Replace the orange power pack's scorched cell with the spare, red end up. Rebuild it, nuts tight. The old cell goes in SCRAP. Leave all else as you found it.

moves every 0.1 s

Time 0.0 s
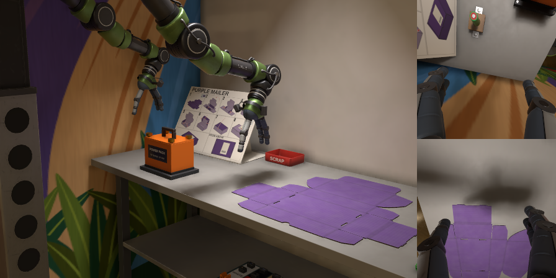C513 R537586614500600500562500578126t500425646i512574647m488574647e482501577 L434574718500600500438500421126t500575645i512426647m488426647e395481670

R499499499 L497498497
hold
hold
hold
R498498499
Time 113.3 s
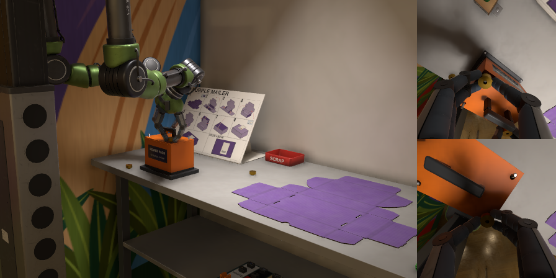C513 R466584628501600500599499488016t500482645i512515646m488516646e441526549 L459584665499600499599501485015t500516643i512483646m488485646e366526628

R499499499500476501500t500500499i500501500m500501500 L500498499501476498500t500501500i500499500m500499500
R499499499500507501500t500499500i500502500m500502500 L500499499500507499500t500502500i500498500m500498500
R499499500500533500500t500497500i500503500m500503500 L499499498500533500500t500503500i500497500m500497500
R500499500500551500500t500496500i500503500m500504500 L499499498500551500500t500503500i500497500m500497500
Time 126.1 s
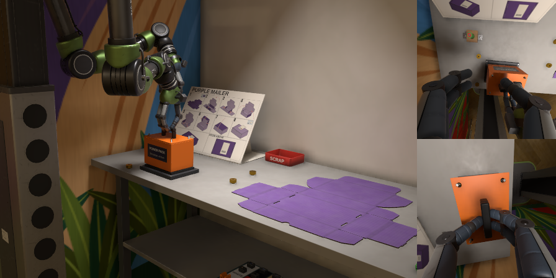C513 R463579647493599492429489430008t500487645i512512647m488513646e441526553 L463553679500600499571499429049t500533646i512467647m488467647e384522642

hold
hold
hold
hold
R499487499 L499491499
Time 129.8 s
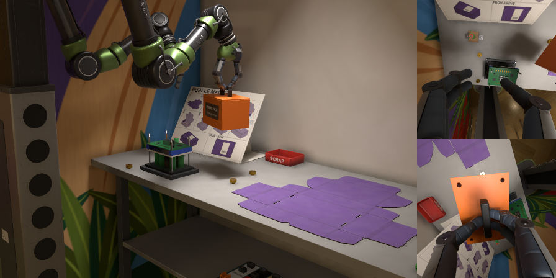C513 R514541640491599494409490459008t500487645i512512647m488513646e459523574 L463544679500600499571499429049t500533646i512467647m488467647e387524645

R499532500e500528500 L499532500e500528500
R499533500e500529500 L499533499e500529500
R499531499e500529500 L499531499e500529500
R499528499e501528501 L499529499e501528500
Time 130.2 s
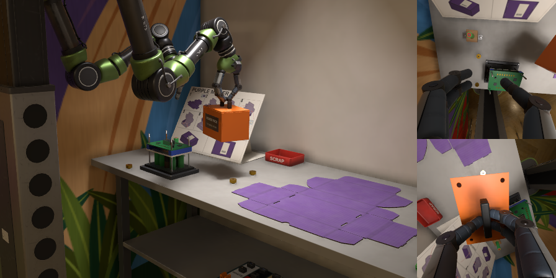C513 R514550640491599494409490459008t500487645i512512647m488513646e458532574 L463553679500600499571499429049t500533646i512467647m488467647e387533644

R499527499e501528501 L499529499e501528501
R499526499e502528502 L499527499e502528501
R499527499e502528502 L499528499e502528501
R499527500e501528502 L499528500e502528501
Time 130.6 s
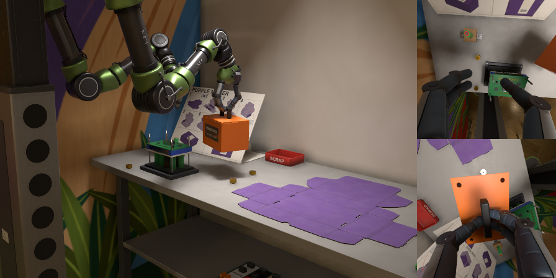C513 R514560640491599494409490459008t500487645i512512647m488513646e458541573 L463563679500600499571499429049t500533646i512467647m488467647e387542644

R499527500e501528502 L499528500e501528501
R499527499e501528502 L499528500e502528501
R499528499e501528501 L499528499e501528501
R499527499e501528502 L499527499e502528501
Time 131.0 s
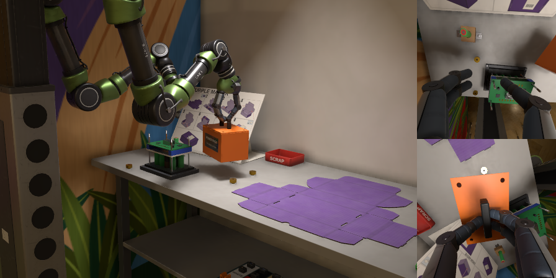C513 R514569640491599494409490459008t500487645i512512647m488513646e458550573 L462573679500600499571499429049t500533646i512467647m488467647e387551644

R499527499e501528502 L499527499e502528501
R499527499e501528502 L499528499e502528501
R499526499e502528502 L499527499e502528501
R499523500e503527503 L499524499e503528502
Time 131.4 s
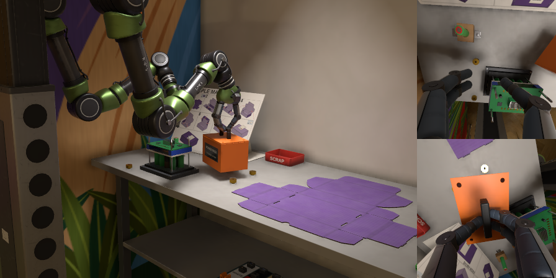C513 R514578640491599494409490459008t500487645i512512647m488513646e458559573 L462581679500600499571499429049t500533646i512467647m488467647e387560644

R499517500e503523504 L499518499e504524502
hold
R499504499
hold
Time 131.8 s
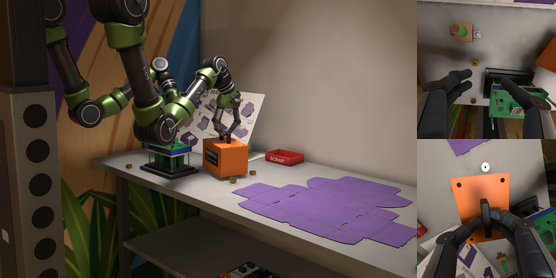C513 R514581640491599494409490459008t500487645i512512647m488513646e459565574 L463585679500600499571499429049t500533646i512467647m488467647e387566645

hold
hold
hold
R500503499
R500506499
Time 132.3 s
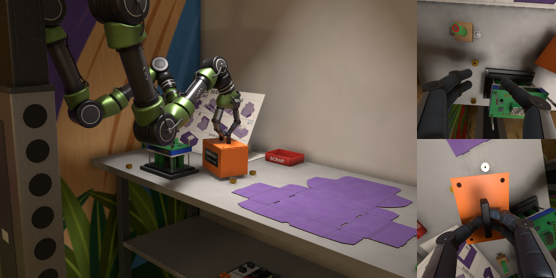C513 R514582640491599494409490459008t500487645i512512647m488513646e459565574 L462585679500600499571499429049t500533646i512467647m488467647e387566645

R500508499
R500509500t500513495i500487495m500488495
Rt500505499i500495499m500496499
R499504500t500499500i500501500m500501500
